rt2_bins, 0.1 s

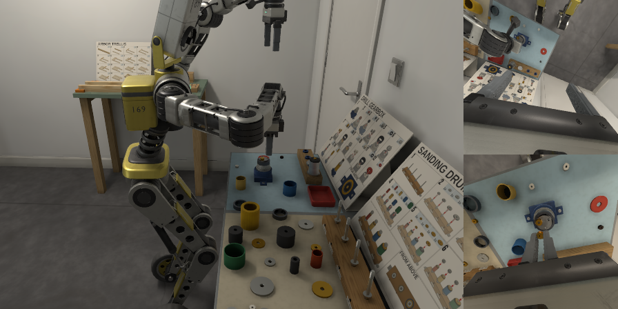R 372 -197 116, 0 -1 -100, 20 98 -1, 12. L 401 -47 452, 0 0 -100, 0 100 0, 110. Base. Camera 83 -1243 613, 13 89 -43, 99 -15 0

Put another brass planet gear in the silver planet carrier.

0 129 130 128 128 128 128 255 128 128 128 128 128 128 0 128 128 128
